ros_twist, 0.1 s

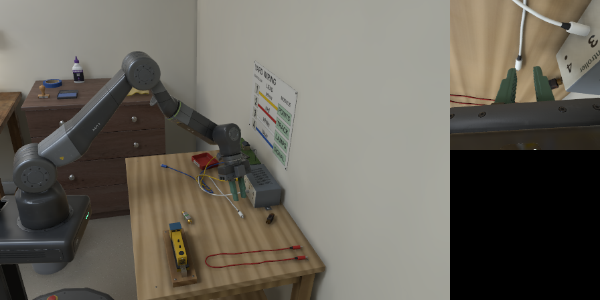R 702 79 62, 21 -35 -91, 86 51 0, 24. Base. Camera 533 -1015 815, 9 88 -46, 100 -8 4

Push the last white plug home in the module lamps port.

twist: {linear: {x: -0.005, y: -0.039, z: -0.046}, angular: {x: 0.01, y: 0.01, z: -0.51}}
gripper: {position: 0.024}
cmd_vel: {linear: {x: 0.000, y: 0.000}, angular: {z: 0.00}}
